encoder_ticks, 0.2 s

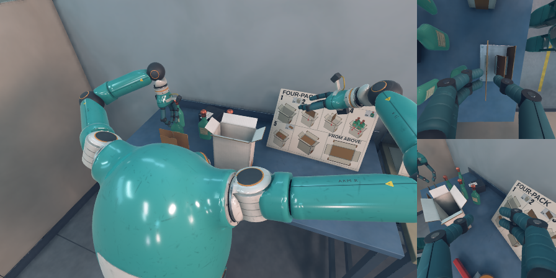R joints 92 110 -73 102 -27 54 -144, 471 -334 1203, 48 70 -53, 82 -57 0, 45, tips 0 -32 145, 12 30 146, -12 30 146. L joints 76 72 -40 117 -75 101 -116, 386 216 1060, -3 -14 -99, -100 1 3, 17, tips 0 21 145, 12 -14 146, -12 -14 146. Torso joints 476. Base. Camera -282 -277 1624, 69 32 -64, 38 -92 -5
3097,3302,1216,3208,1736,2661,410,45,0,-32,145,12,30,146,-12,30,146,2912,2867,1591,3378,1198,3201,731,17,0,21,145,12,-14,146,-12,-14,146,476,0,0,2048

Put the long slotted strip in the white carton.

3097,3302,1216,3208,1736,2661,410,46,0,-31,145,12,31,147,-12,31,147,2904,2867,1590,3381,1193,3197,729,16,0,18,145,12,-14,146,-12,-14,146,476,0,0,2048
